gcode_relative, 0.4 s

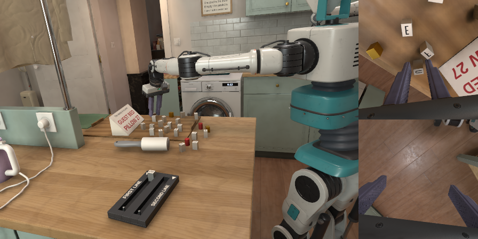R 374 -343 174, 0 0 -100, 0 100 0, 128. L 640 487 39, 30 5 -95, -17 99 0, 30. Base. Camera -518 904 433, 85 -41 -34, -46 -89 -8

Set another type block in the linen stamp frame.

T2 G91 G1 X0.0 Y0.0 Z0.0 A0.0 B0.0 C0.0 S0.0
